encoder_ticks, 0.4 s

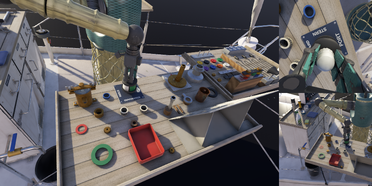R joints 122 47 59 125 -76 -73 -153, 591 -163 123, 0 0 -100, -68 73 0, 39. Torso joints 616. Base. Camera 1131 -471 629, -57 41 -71, 48 87 12
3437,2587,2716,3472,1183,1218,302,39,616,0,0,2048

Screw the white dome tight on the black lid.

3439,2586,2710,3472,1182,1222,442,0,618,0,0,2048
